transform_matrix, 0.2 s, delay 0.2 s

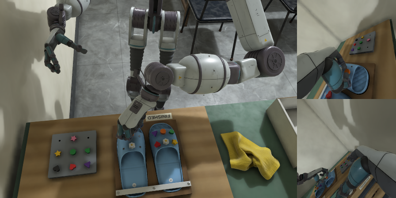R 333 -326 160, 54 81 -25, 84 -53 9, 119, tips 21 -14 152, 30 130 154, 6 130 155. L 616 -27 90, 22 4 -97, -81 57 -16, 6, tips 25 -39 133, 27 -74 135, 9 -55 83. Base. Camera 979 39 875, -56 -2 -83, -10 99 4
right matrix: 0.057 0.843 0.535 0.333 0.258 -0.530 0.808 -0.326 0.965 0.092 -0.247 0.160; gripper: 0.119; thumb: 0.021 -0.014 0.152; index: 0.030 0.130 0.154; middle: 0.006 0.130 0.155
left matrix: -0.546 -0.807 0.223 0.616 -0.823 0.567 0.038 -0.027 -0.158 -0.163 -0.974 0.090; gripper: 0.006; thumb: 0.025 -0.039 0.133; index: 0.027 -0.074 0.135; middle: 0.009 -0.055 0.083
base: 0.000 0.000 0.000

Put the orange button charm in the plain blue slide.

right matrix: 0.057 0.843 0.535 0.333 0.258 -0.530 0.808 -0.327 0.965 0.092 -0.247 0.160
left matrix: -0.546 -0.807 0.224 0.618 -0.823 0.567 0.038 -0.026 -0.158 -0.163 -0.974 0.082; gripper: 0.002; thumb: 0.024 -0.041 0.132; index: 0.027 -0.072 0.134
